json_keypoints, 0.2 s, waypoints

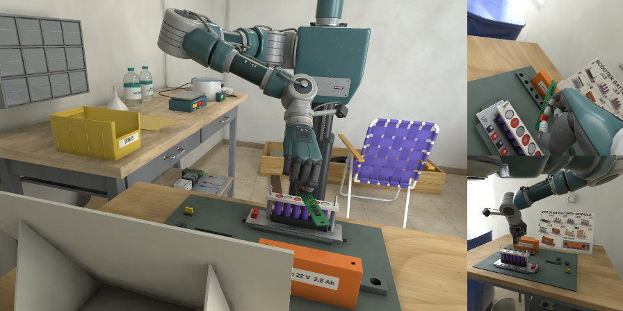R 466 1 945, 6 -6 -100, 94 35 4, 5, tips 18 33 107, 19 59 108, 6 45 62, -10 43 56, -22 42 51. Base. Camera 1101 28 1250, -90 -26 -35, -29 96 4
{"arm": {"points": [459.0, 8.4, 1064.2, 454.7, -2.8, 944.2, 477.9, 5.7, 945.1], "thumb": [18.1, 32.5, 106.6], "index": [18.9, 59.0, 108.4], "middle": [6.2, 45.4, 62.5], "ring": [-10.1, 43.2, 55.8], "little": [-22.0, 42.0, 51.1]}, "base": [0.0, 0.0, 0.000]}

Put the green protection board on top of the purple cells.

{"arm": {"points": [453.1, -3.2, 1066.9, 453.3, -11.4, 946.8, 470.5, -1.3, 947.8], "thumb": [18.5, 35.5, 104.9], "index": [19.7, 53.4, 105.5], "middle": [6.3, 44.6, 63.2], "ring": [-10.2, 43.5, 55.5], "little": [-21.6, 42.0, 51.2]}, "base": [0.0, -0.2, 0.000]}
